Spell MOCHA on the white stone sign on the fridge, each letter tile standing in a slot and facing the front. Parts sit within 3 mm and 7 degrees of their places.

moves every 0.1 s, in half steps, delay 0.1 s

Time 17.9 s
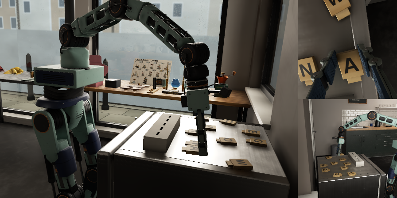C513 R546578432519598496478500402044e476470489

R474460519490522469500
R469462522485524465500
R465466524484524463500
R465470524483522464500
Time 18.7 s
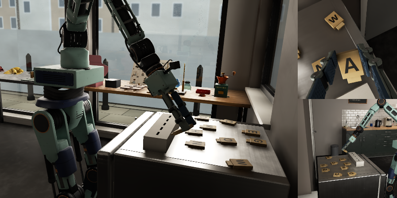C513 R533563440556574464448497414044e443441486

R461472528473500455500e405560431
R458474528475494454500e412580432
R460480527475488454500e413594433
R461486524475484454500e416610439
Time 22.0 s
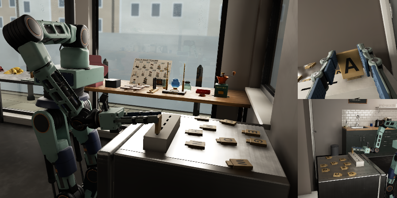C513 R508566454595485472472500404044e399500459

hold
hold
R499500498500500500510
R499500498500500500509
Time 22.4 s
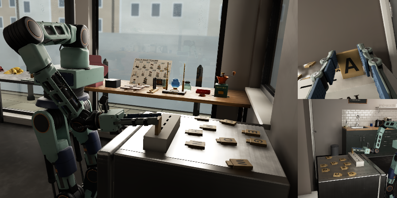C513 R508567454595485472472500404044e399501459

hold
hold
hold
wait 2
R502480504
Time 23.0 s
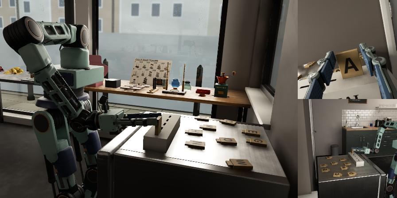C513 R508567454595485472472500404054e399501459

R508458507500500504500
R523454517503500519500
R541464530508500532500
R554476541511498542500
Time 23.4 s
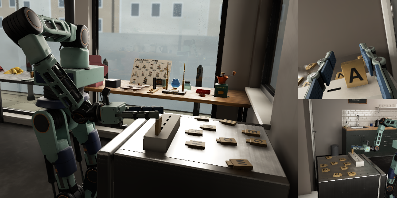C513 R510560456596491472472499404054e400491459

R559488545514498547500
R562498550514498550500
R566504553514500550500
R573508554514500551500
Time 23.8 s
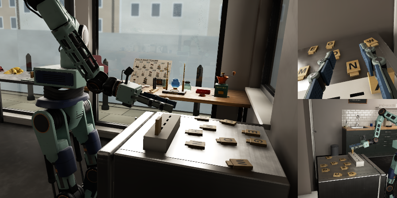C513 R523557466593526474473499404054e414464465

R575514554514500551500e624390594
R575516554514500550500e628408608
R574518551513500548500e618432611
R567518548511502544500e608454610
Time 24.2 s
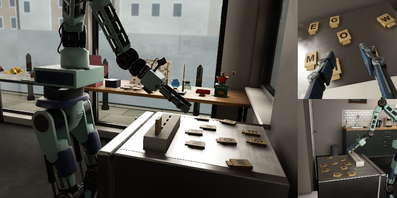C513 R539560478576561479475499403054e440442483

R556516544509502538500e599470610
R545514537510500531500e593482611
R541514530508500527500
R538514527507500526500
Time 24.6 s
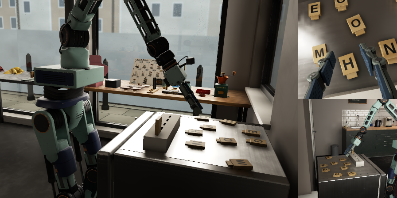C513 R552563487556581485475500403054e462435506

R539516529506500524500e576522606
R540518528506500528500e580540604
R548518533507500533500e580558588
R551524534506500536500
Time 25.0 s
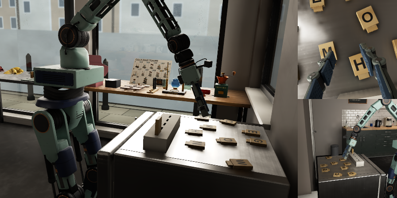C513 R561566494539592491475501403054e479440528

R552530533509500536500
R547530531507500530500
R537528525505500522500
R527524520503500514500
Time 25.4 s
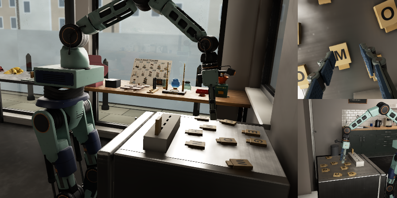C513 R572572501514599497476500403054e494458537

R521524514502500508500
R511516508
R504504503
hold
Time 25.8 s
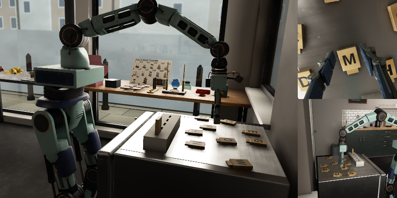C513 R576577504506600498475500403054e499470537

hold
R498516501
R497530504
R497534504500498500500
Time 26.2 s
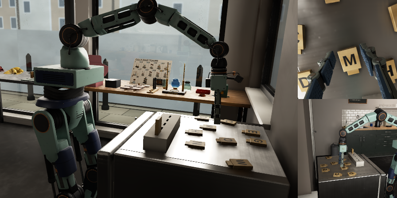C513 R576578505507600498476500403054e499470537

R498530501
R498524501
R500516500
R500508500
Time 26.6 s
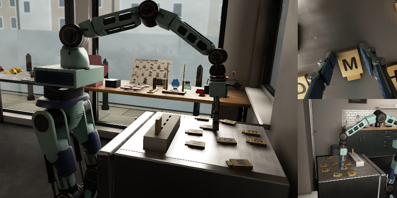C513 R576584505507600498476500403054e500473537

hold
hold
hold
R500500500500500500460
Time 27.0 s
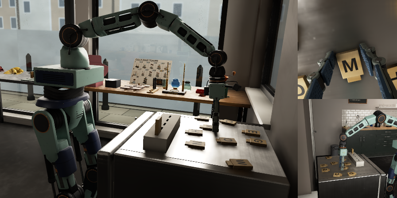C513 R576585505507600498476500403054e500474537

R500500500500500500460
R500500500500500500460
R500500500500500500460
R500500500500500500490
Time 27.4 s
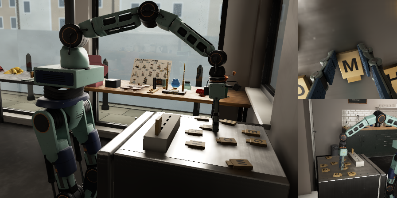C513 R576585505507600498476500403045e500474537

R500500500500500500490
R500500500500500500490
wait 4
R500484500
R497470499501500497500
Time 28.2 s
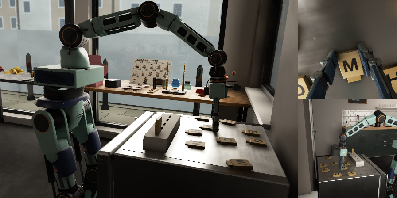C513 R576585505507600498476500403044e500474537

R491460500498500492500
R485460501496500484500
R477458504493500474500
R471462505492500468500
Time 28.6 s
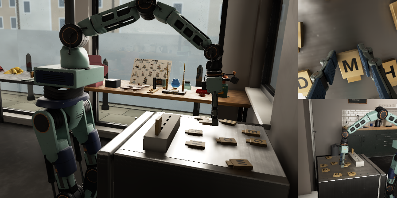C513 R574578505514599497476500403044e497463539

R467466502490502465500
R466472500491502462500
R467476502491500464500
R468480499492500468500
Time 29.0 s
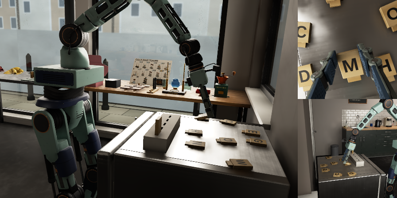C513 R568570506540591490475500403044e484443537

R470482500491500471500
R470480500493500470500e445492396
R466476500491500464500e451506402
R462476502490500457500e462522409
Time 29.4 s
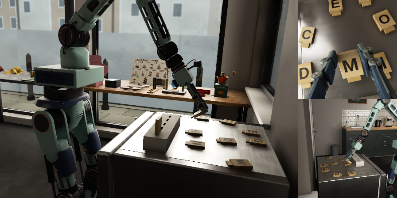C513 R560566505560578483474498403044e472437517

R457476505489500451500e481540419
R453478505488498449500
R450480505487498448500
R452484504487500448500
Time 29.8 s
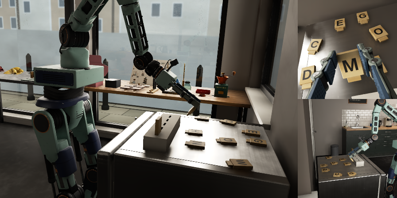C513 R550561506582552477474498403044e466443499

R452490504487502448500
R448492501486502449500e523652430
R441494500486500450500e498662426
R433496498489500456500e474656432
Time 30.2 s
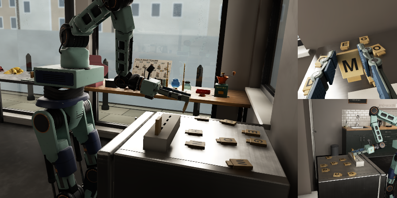C513 R539557506595515473473499404044e471468485

R431504499492500473500e458612443
R436514501496500489500e451578456
R462522501e459554470
R484526500e480542484
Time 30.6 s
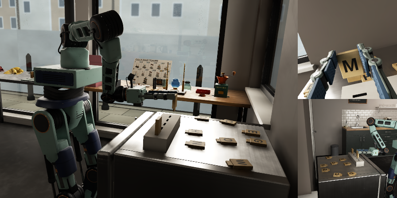C513 R525557506596492472472500404044e462493471

R496520502e493522495
Re497508499
hold
hold
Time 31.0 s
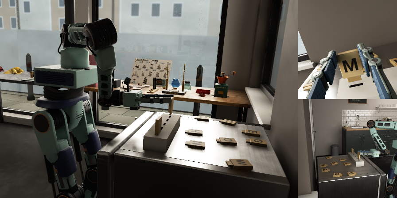C513 R523560506596492473472499404044e459498469

R500500500
R500506500e494508497
R498510501498500501500e486516492
R498508501e484516491
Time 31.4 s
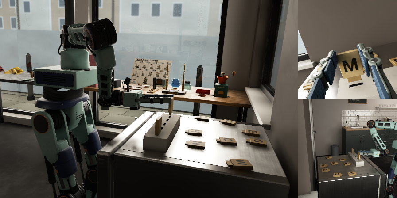C513 R523561506596493473473499404044e459499469

R499510498e481514490
R500510500e481516490
R500508500e482516492
R500508500e479516491
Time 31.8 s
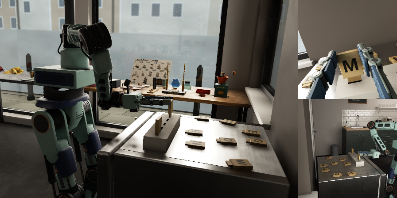C513 R522563506596493473472499404044e455502467

R500508500e479516491
R500510500e482516492
R500510500e479516491
R500506500e480514493
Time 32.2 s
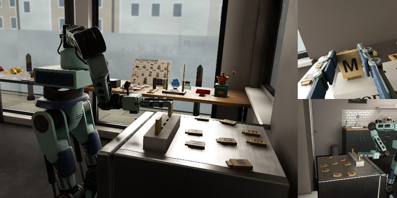C513 R522565506596493473472499404044e451506465

R500508500e484516495
Re489510497
R500502500
hold
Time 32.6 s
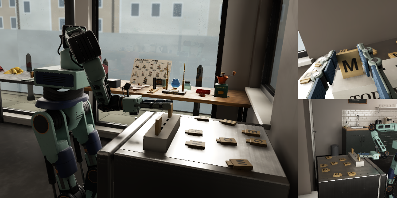C513 R522566506596493473472499404044e447509464

hold
R500500500500500500510
R500500500500500500509
hold
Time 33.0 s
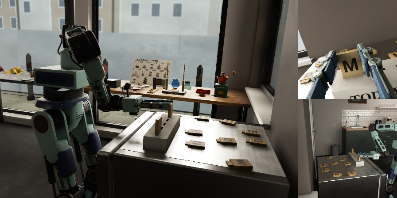C513 R522567506596493473473499404046e447509464

hold
hold
hold
R503478501e477494492
R511458503e467482486
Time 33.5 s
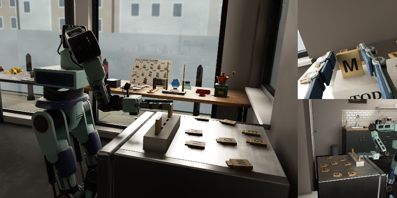C513 R523566506596493473473499404054e447509464

R538458507501500502500e491478496
R569470514503502505500e525482509
R594486522508504519500
R602498524516506533500
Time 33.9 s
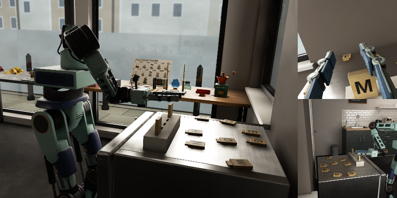C513 R534558509596497471471499404054e446505463

R598504524521510543500
R593510524523510547500e558426530
R589514522524510548500e560422538
R591516521524510548500
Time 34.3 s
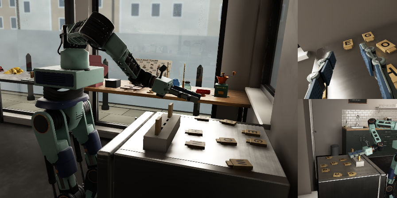C513 R555559514589530467464504407054e457495468

R591518521524510548500
R588522520523510547500
R588522518523510547500
R584524516523510547500e565498560
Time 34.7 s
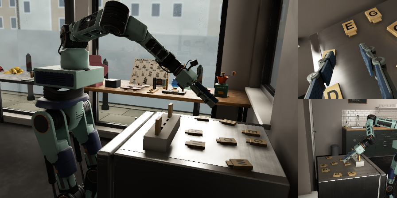C513 R575564518569565468455505411054e470484478

R577522515524510544500e562518559
R564524513521510539500e562532564
R557522508517508536500
R549524507516506533500
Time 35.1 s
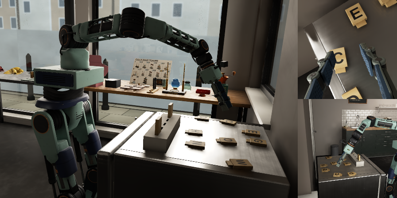C513 R591568522543587477447504416054e485486493

R541522505514506526500
R536520503512506521500
R530518502506504515500
R523518501503504510500
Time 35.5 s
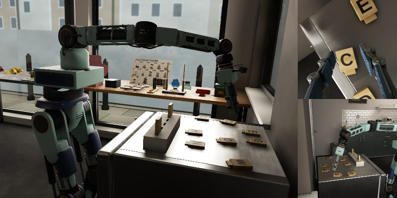C513 R600572524523596485443501418054e497496511

R515516499
R510514497500500500500
R505508497500500500500
hold
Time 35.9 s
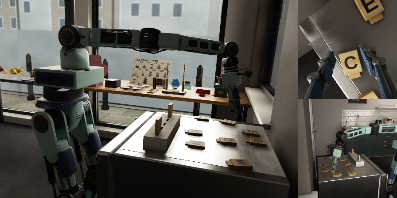C513 R603576524520597487442501418054e502501524

hold
hold
hold
hold
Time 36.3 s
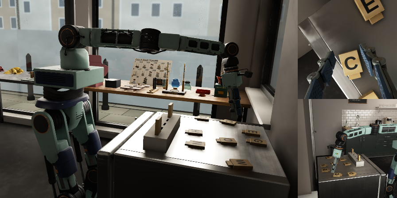C513 R603576524520597487442500419054e502501525

R499516503500498500500
R497530504500496500500
R499538503
R500532500
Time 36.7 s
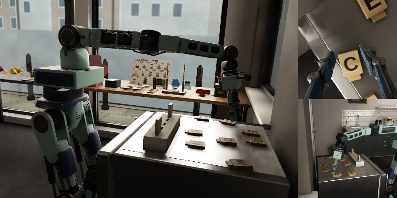C513 R603580524520597487443500418054e502503524

R500524500
R500516500
R501508502500498500500
hold
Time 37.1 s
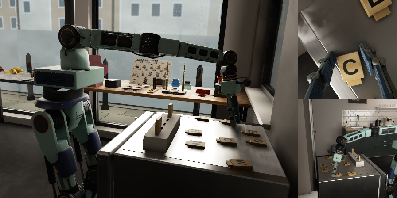C513 R603585524520597487444500417054e502506525

hold
hold
R501500497500500500460
R499500498500500500460
R500500500500500500460
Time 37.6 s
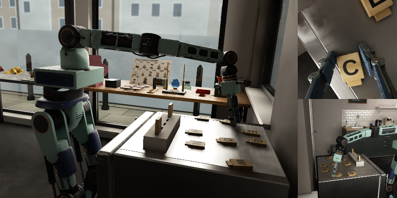C513 R603585524520597487444500417047e502506525

R500500500500500500490
R501500502500500500490
R500500500500502500490
hold
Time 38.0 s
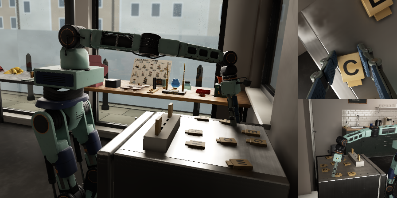C513 R603585524520597487444500417044e502506525

hold
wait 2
R499486498
R497472499499498498500
R491464496498498496500
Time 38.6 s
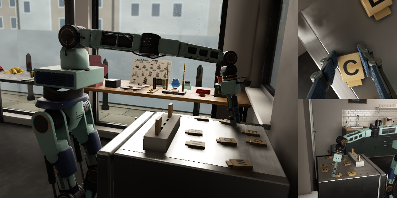C513 R603584524520597487443500418044e502505525

R485466493497498495500
R477466487496498489500
R467466486494498485500
R455464481491496480500
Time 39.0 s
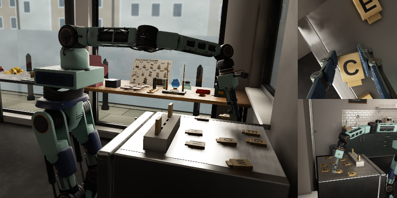C513 R600577523525595484445501417044e497498511

R450466480489494476500
R442470477486494471500e431452415
R435470477484494467500e425454422
R425470471482492462500e418456426
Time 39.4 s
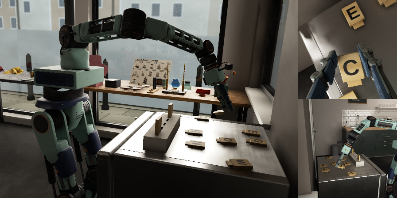C513 R589569517544587477448504415044e484486491

R415470465480490459500e414470431
R404470459479490457500e402490426
R398470455478490455500
R400474455477492453500
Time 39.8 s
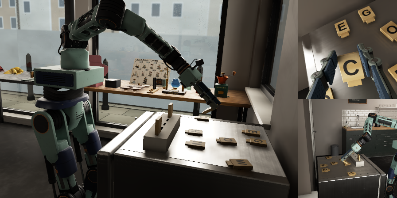C513 R570562509570564469455506411044e464479475

R402478454479492452500
R402480451479492452500
R402482451477492453500
R408488452476492452500
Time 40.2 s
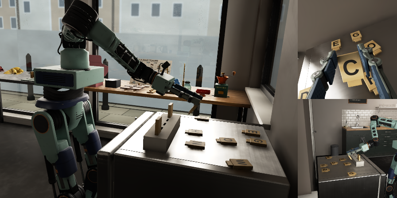C513 R548557498589531467463505407044e441488462

R413494454476492452500
R412498452477492453500
R415504453480494459500
R426512461485496469500e453536501
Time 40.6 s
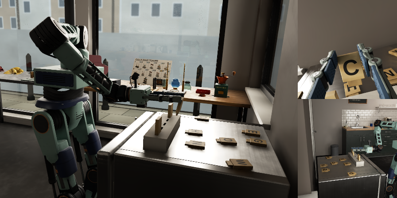C513 R528555488595493471471501404044e418503458

R440518469489496481500e467522502
R462522480492498490500e481522503
R482522487
R495514496500502500500
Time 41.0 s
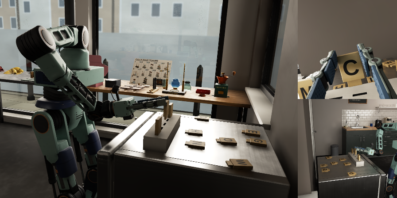C513 R515558481594475475474498403044e409509458

hold
hold
hold
R502504499
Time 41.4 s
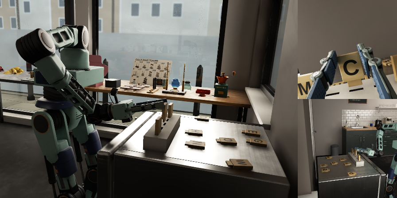C513 R514560481593475474473498404044e409510458

R504508500
R504508500501502502500
R502508499
R500510500
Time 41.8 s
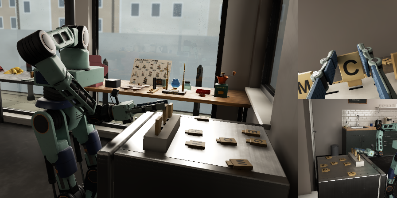C513 R515561480593476474472498404044e410511458

R500510500
R500508500
R500510500
R500510500
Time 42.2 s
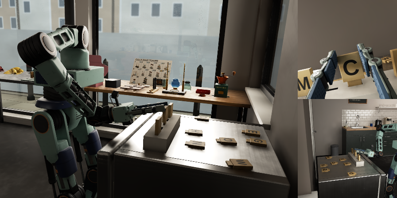C513 R515563481593476474472498404044e410513458

R500510500
R500510500
R500510500
R499506498
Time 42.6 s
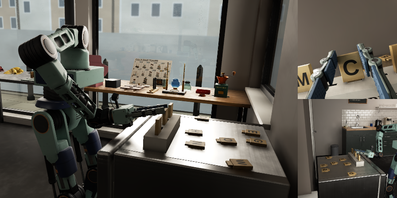C513 R515566481593476474472498404044e410515459

hold
hold
hold
R500500500500500500510
R500500500500500500509
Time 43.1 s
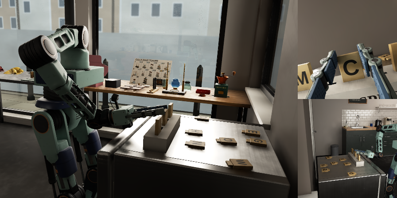C513 R515566480593476474472498404044e410515459

hold
hold
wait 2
R509486500500500504500
R520472496502498512500
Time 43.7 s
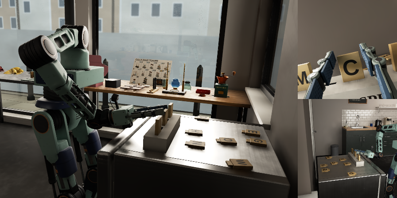C513 R515566480593476474472498404054e410515459

R536474494504498523500
R546484493507498533500
R555492493510496543500
R560498490510496547500
